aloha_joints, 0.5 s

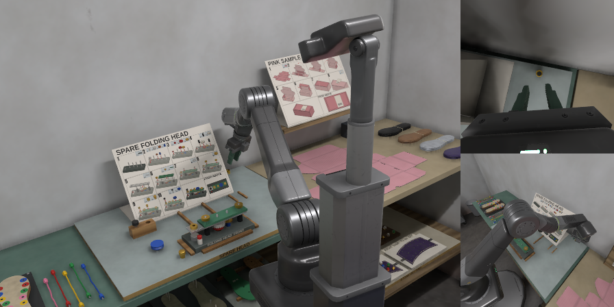R joints 6 62 44 15 55 -41, 812 -98 899, 35 18 -92, 46 -89 0, 33. Torso joints 440. Base. Camera -876 551 1699, 86 -33 -39, -38 -92 -7
[0.111, 1.076, 0.771, 0.270, 0.968, -0.708, 0.30, 0.440, 0.000, 0.000, 0.000]

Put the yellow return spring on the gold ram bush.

[0.123, 1.163, 0.659, 0.329, 0.997, -0.837, 0.30, 0.440, 0.000, 0.000, 0.000]
